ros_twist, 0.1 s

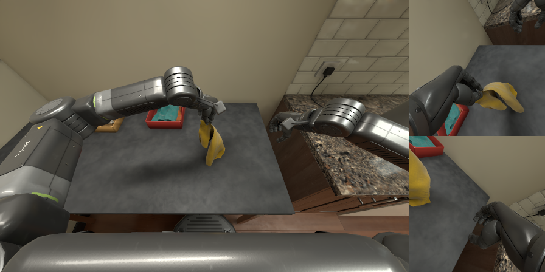R 395 -283 173, 0 0 -100, 99 14 0, 34, tips 15 22 124, 21 71 125, 4 71 125, -12 71 121, -27 74 109. L 431 -18 213, 0 -1 -100, -82 58 0, 0, tips 14 -38 124, 21 -51 126, 2 -49 126, -13 -47 122, -28 -49 109. Base. Head 0 53. Camera 67 -2 596, 60 0 -80, 0 -100 0

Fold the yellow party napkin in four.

right_twist: {linear: {x: 0.000, y: 0.000, z: 0.000}, angular: {x: 0.00, y: 0.00, z: 0.00}}
right_gripper: {position: 0.034}
right_thumb: {thumb_x: 0.000, thumb_y: 0.000, thumb_z: 0.000}
right_index: {index_x: 0.000, index_y: 0.000, index_z: 0.000}
right_middle: {middle_x: 0.000, middle_y: 0.000, middle_z: 0.000}
right_ring: {ring_x: 0.000, ring_y: 0.000, ring_z: 0.000}
right_little: {little_x: 0.000, little_y: 0.000, little_z: 0.000}
left_twist: {linear: {x: -0.015, y: 0.093, z: -0.077}, angular: {x: -0.01, y: 0.00, z: 0.04}}
left_gripper: {position: 0.000}
left_thumb: {thumb_x: 0.000, thumb_y: 0.000, thumb_z: 0.000}
left_index: {index_x: 0.000, index_y: 0.000, index_z: 0.000}
left_middle: {middle_x: 0.000, middle_y: 0.000, middle_z: 0.000}
left_ring: {ring_x: 0.000, ring_y: 0.000, ring_z: 0.000}
left_little: {little_x: 0.000, little_y: 0.000, little_z: 0.000}
cmd_vel: {linear: {x: 0.000, y: 0.000}, angular: {z: 0.00}}
head: {pan: 0.00, tilt: 0.00}
